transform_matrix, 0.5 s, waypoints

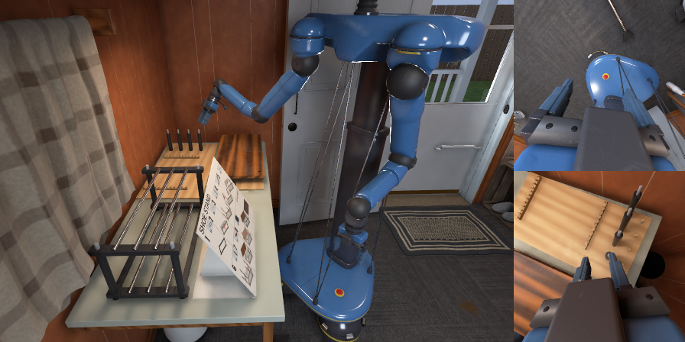R 301 -763 973, 57 -5 -82, -7 -100 1, 36. L 232 231 713, 0 0 -100, 10 -100 0, 94. Base. Camera 995 657 1549, -52 -69 -50, -79 61 -1
right matrix: 0.822 -0.068 0.565 0.301 -0.050 -0.998 -0.048 -0.763 0.567 0.011 -0.823 0.973; gripper: 0.036
left matrix: 0.995 0.098 -0.003 0.232 0.098 -0.995 0.000 0.231 -0.003 0.000 -1.000 0.713; gripper: 0.094
base: 0.000 0.000 0.000

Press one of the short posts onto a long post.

right matrix: 0.815 -0.108 0.570 0.286 -0.087 -0.994 -0.063 -0.785 0.573 0.001 -0.819 0.972
left matrix: 0.995 0.098 -0.003 0.232 0.098 -0.995 0.000 0.231 -0.003 -0.001 -1.000 0.713
